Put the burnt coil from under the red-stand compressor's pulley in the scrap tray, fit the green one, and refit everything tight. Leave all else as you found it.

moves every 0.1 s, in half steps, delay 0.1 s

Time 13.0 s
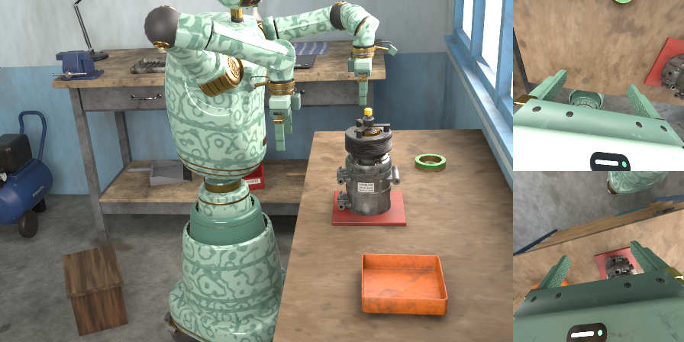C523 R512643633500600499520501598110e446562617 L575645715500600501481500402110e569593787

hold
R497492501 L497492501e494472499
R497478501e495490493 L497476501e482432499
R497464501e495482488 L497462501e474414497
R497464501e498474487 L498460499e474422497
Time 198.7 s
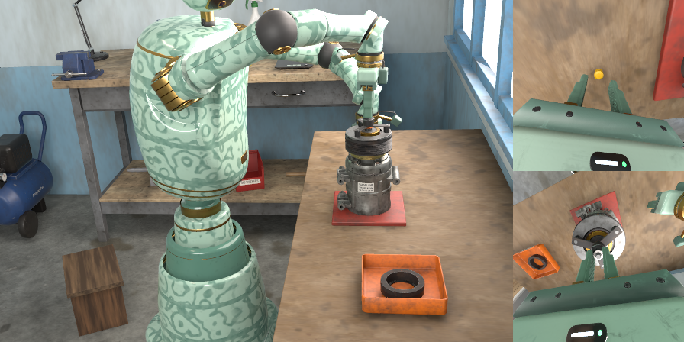C523 R567629635500600501548500588016e510564592 L573688689500600500446500416038e554618757

R497500501497614501500e499498502
R497500501497608501500
R497500501497566501500
R497500501497522501500
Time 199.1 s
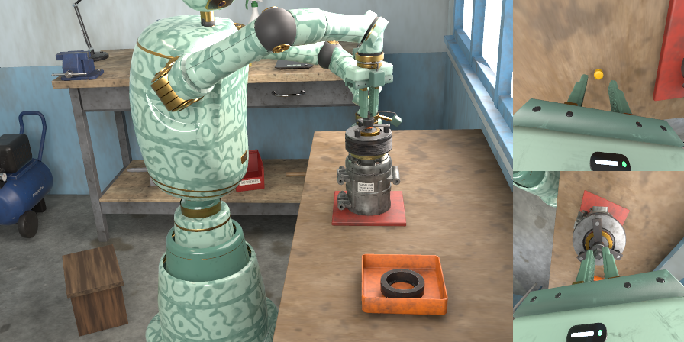C523 R567629635500600501596500527016e509561593 L573688689500600500446500416038e554618757

hold
R497500501500500500500
hold
hold
R497500501500492500516
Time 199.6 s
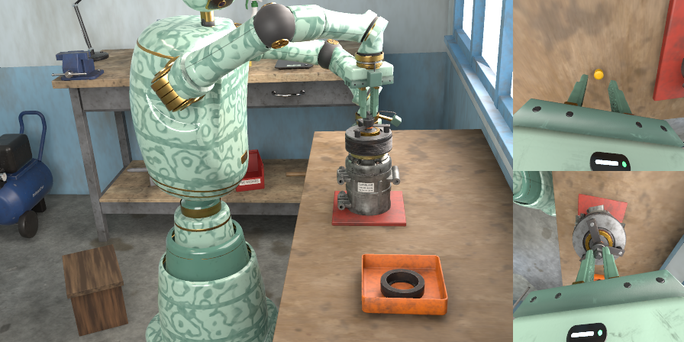C523 R567629635500600500597500523016e509561594 L573688689500600500446500416038e554618757

R497500501500476500500
R498498499502440501500
R500498500502406501500
R500498500502390501500
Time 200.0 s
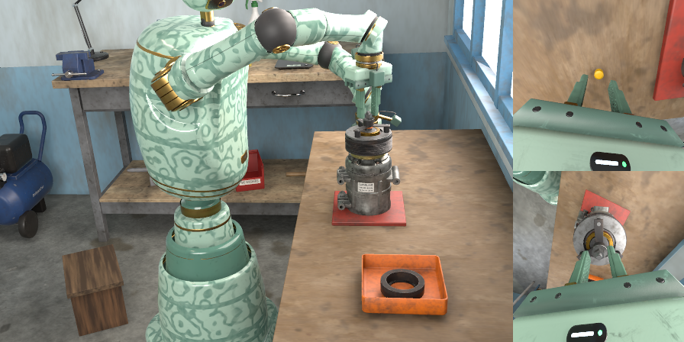C523 R566629635499600500579500561032e510566591 L573688689500600500446500416038e554618757

R500498500502388501500
R498500499500386500500
R498500499501386498500
R499498502502388501500
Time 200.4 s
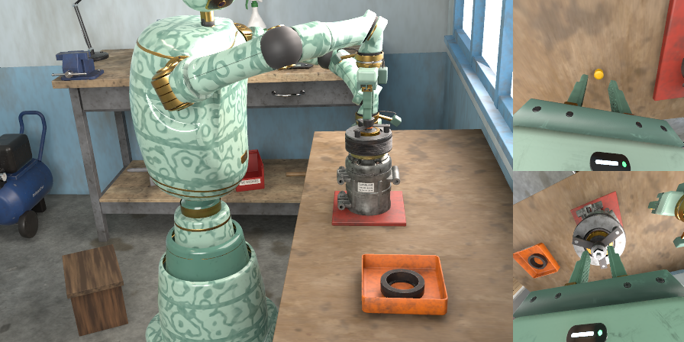C523 R566629635500600500505500600032e512574587 L573688689500600500446500416038e554618757

R499498502502388501500
R500500500500386500500
R500500500500386500500
R500500500502388501500
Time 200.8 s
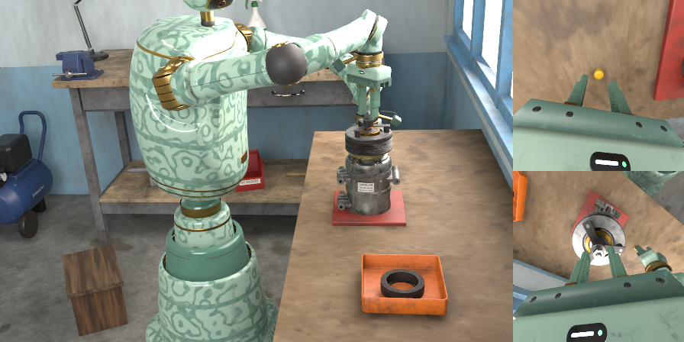C523 R566629635500600499427500569032e514583586 L573688689500600500446500416038e554618757

R499500502502388501500
R497498501500388500500
R497498501500388500500
R500500500500388500500e509544508
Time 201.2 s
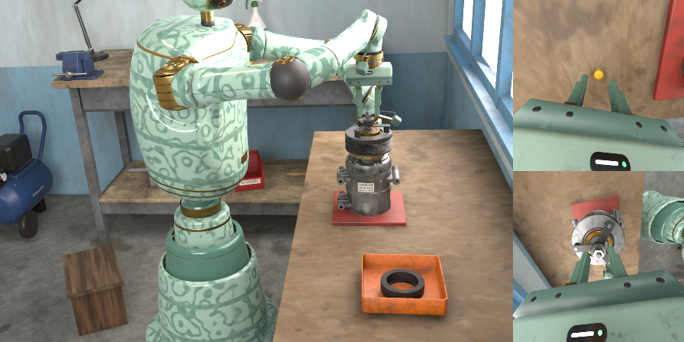C523 R566629635500600499400500491032e515591586 L573688689500600500446500416038e554618757

R500500500502386501500
R499500502502386501500
R497500501500388500500e500512500
R497498501500388500500e498498496
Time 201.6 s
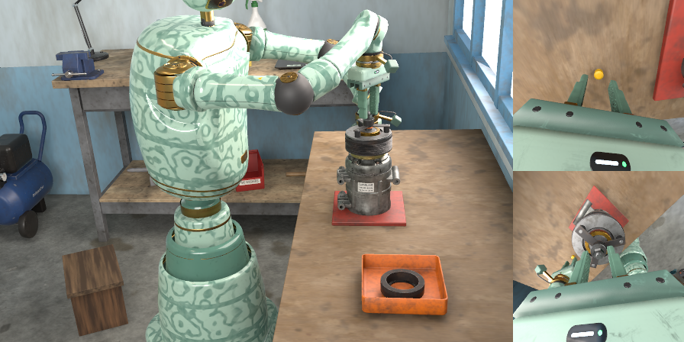C523 R566630635500600500443500418032e517598587 L573688689500600500446500416038e554618757

R498498499500386500500e498496496
R500498500500386500500e498500499
R500498500502388501500e500502500
R497500501502388501500e498502496
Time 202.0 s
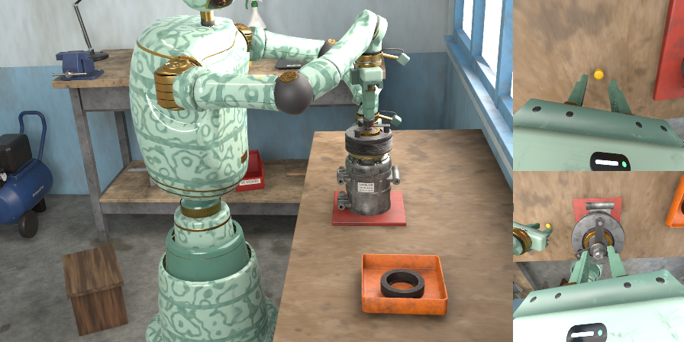C523 R566629635500600500524500403032e517597587 L573688689500600500446500416038e554618757

R498500499502394501476e500504500
R500498500500434500500
hold
hold
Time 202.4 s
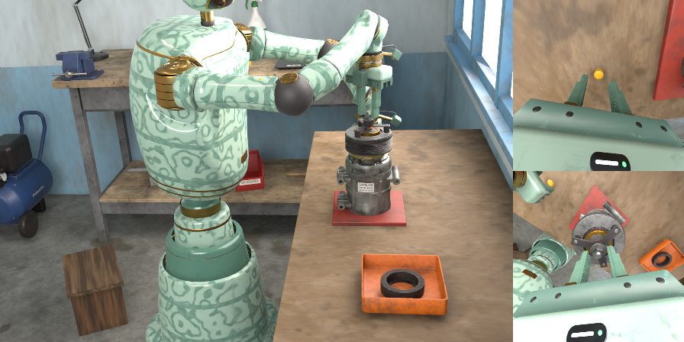C523 R566629635500600500569500427030e517598588 L573688689500600500446500416038e554618757

R497498501500500500500
hold
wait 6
R497498498500548500500
R497498498500596500500
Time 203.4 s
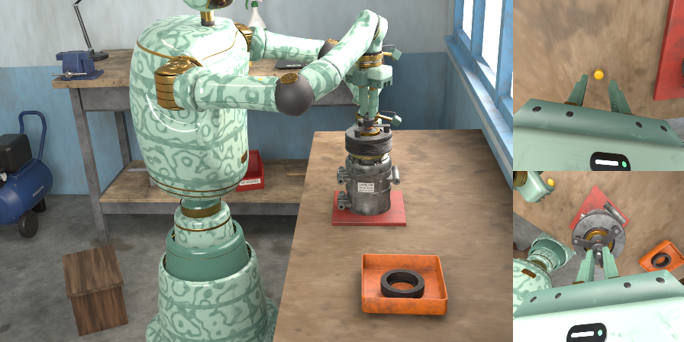C523 R566629635500600500565500424016e516597587 L573688689500600500446500416038e554618757

R497498498498614499500
R496498500498616499500
R496498500497616501500
R496498500499616502500
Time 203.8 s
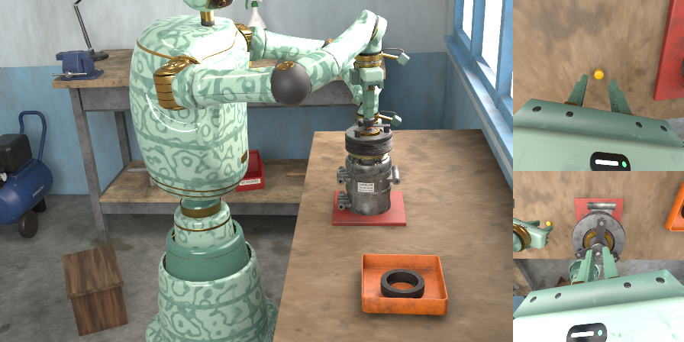C523 R566629635501600501486501401016e515588585 L573688689500600500446500416038e554618757

R496500500497616501500
R496500500497616501500
R496500500497616501500
R496500500499616502500
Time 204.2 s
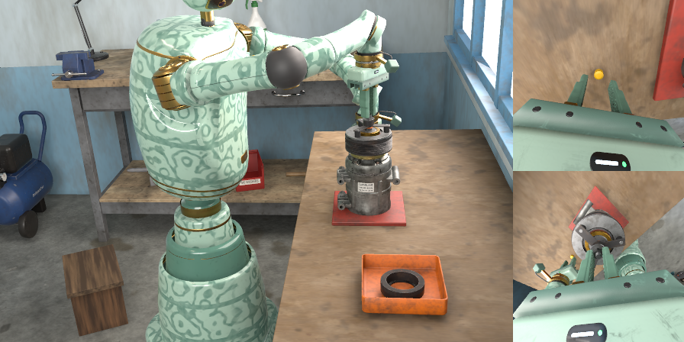C523 R567629635501600500415501447016e513579586 L573688689500600500446500416038e554618757

R496500500497616501500
R496500500497616501500
R496500500497616501500
R496500500497618501500
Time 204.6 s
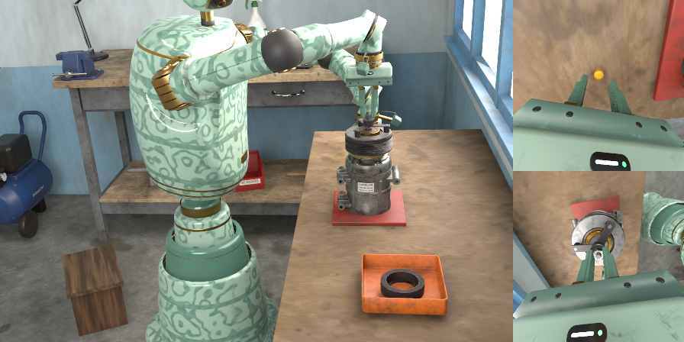C523 R567629635501600500405501531016e511570589 L573688689500600500446500416038e554618757

R496500500497616501500
R496500500497616501500
R496500500497616501500e496482511
R496500500498618499500e500494504
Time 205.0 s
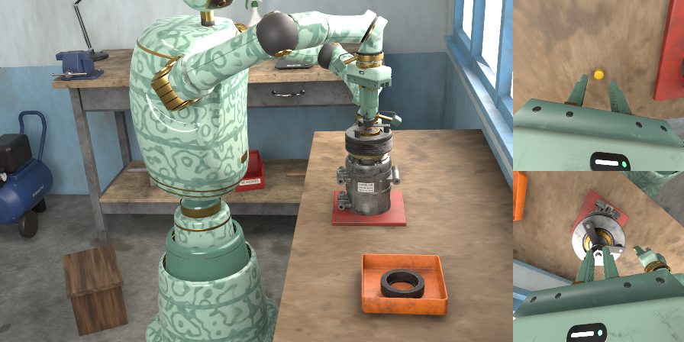C523 R567629635500600500462500593016e510564592 L573688689500600500446500416038e554618757

R497500498498616499500e499496502
R497500498497616501500e501498503
R497500498497616501500e501498503
R498500499497616501500e498500499
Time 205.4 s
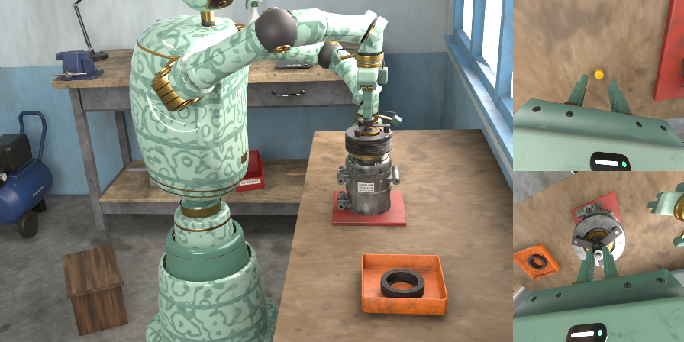C523 R567629635499600501547500588016e509563592 L573688689500600500446500416038e554618757

R498500499496616500500e500502500
R497500498496608500500
R497500498497568501500
hold
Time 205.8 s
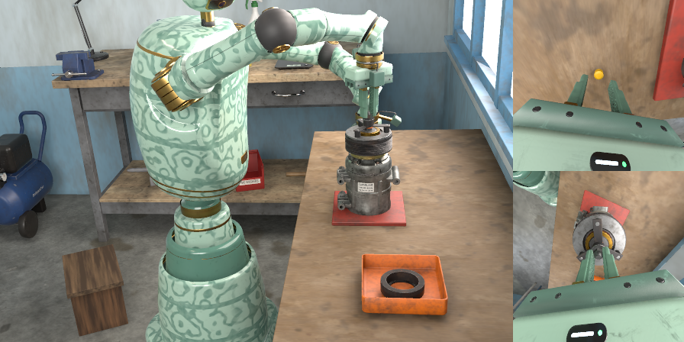C523 R567629635500600501596500528016e509562593 L573688689500600500446500416038e554618757

R497500498500504500500
hold
hold
R497500498499490502516
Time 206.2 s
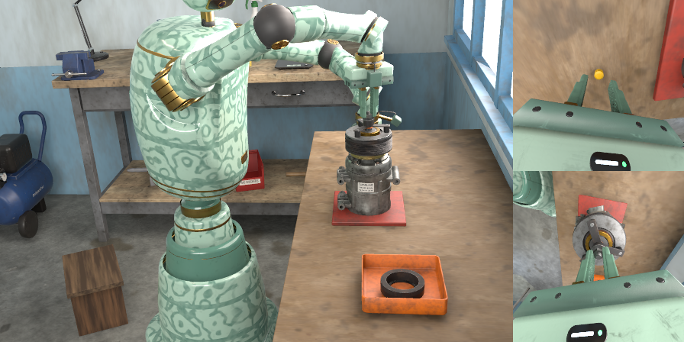C523 R567629635500600501597500523016e509562593 L573688689500600500446500416038e554618757

R497500498499476502500
R497500501500440500500
R499498502500406500500
R500500500502390501500
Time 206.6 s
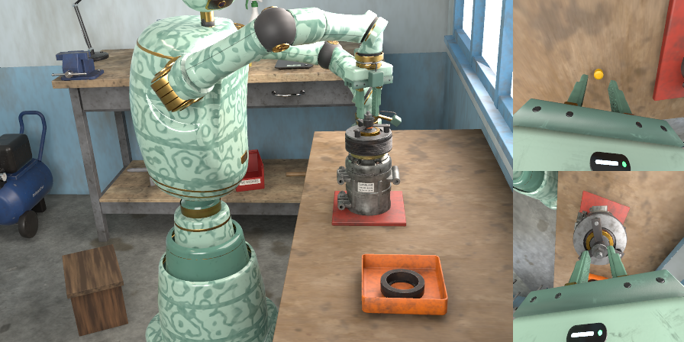C523 R566630635500600500585500553032e510566591 L573688689500600500446500416038e554618757

R498500499502388501500
R498500499502386501500
R500498500502386501500
R500498500502388501500
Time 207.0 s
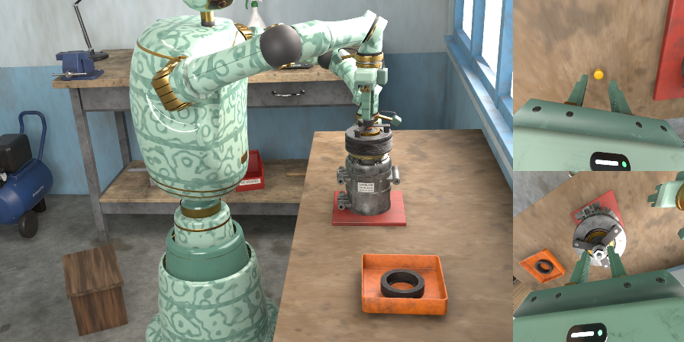C523 R566630635499600500516500599032e512575588 L573688689500600500446500416038e554618757

R499500502501388498500
R499500502501388498500
R498498499502386501500
R498498499502386501500
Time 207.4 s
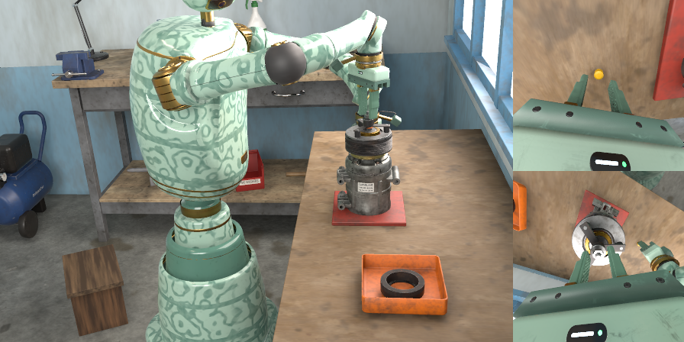C523 R566629635500600500435500576032e514583586 L573688689500600500446500416038e554618757

R499500502500388500500
R499500502500388500500
R499500502500388500500e509544505
R500500500500388500500
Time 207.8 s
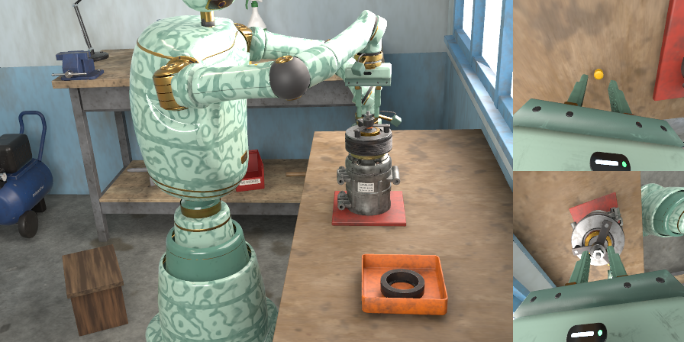C523 R566629635500600500400500501032e515592586 L573688689500600500446500416038e554618757

R500500500500386500500
R497498501500386500500
R497498501500388500500e500512500
R498500499502388501500e498498496
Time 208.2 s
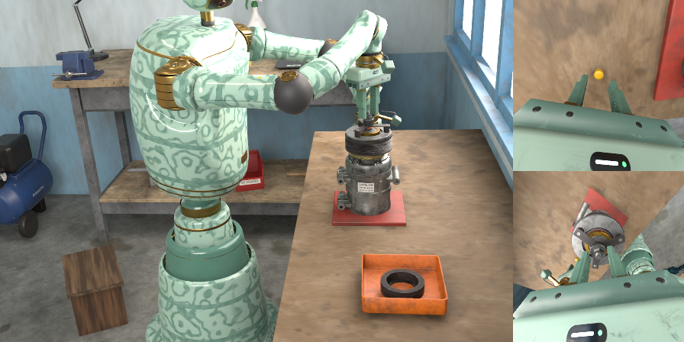C523 R566630635501600500434500425032e516598587 L573688689500600500446500416038e554618757

R498500499502388501500e498498496
R499498502500386500500e500502500
R499498502500386500500e502500504
R499498502500386500500e500500500
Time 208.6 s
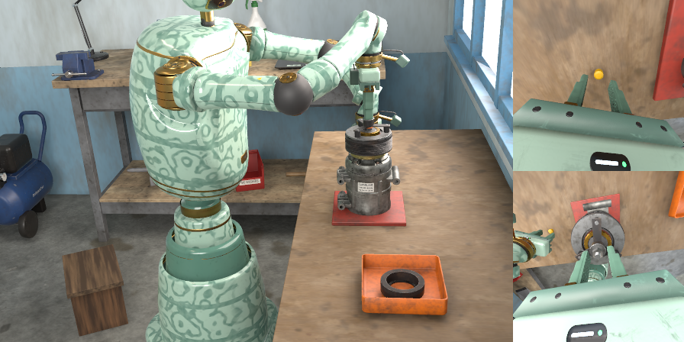C523 R566630635500600500514500401032e516598587 L573688689500600500446500416038e554618757

R498498499502394501476e500496500
R498500499500434500500
hold
hold
